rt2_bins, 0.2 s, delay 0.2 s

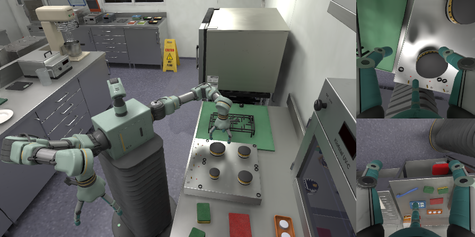R 416 -346 352, 0 0 -100, 0 100 0, 142, tips 0 -82 147, 71 41 147, -71 41 147. L 359 453 144, 0 0 -100, 100 -9 0, 107, tips 0 61 147, 53 -31 146, -53 -31 147. Base. Camera 969 -428 1080, -60 53 -60, 68 73 -5

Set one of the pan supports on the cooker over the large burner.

0 128 128 128 128 128 128 0 128 128 128 128 128 128 128 128 128 117 165 127 128 127 154 63 128 128 128 128 128 128 128 128 128 128 128 128
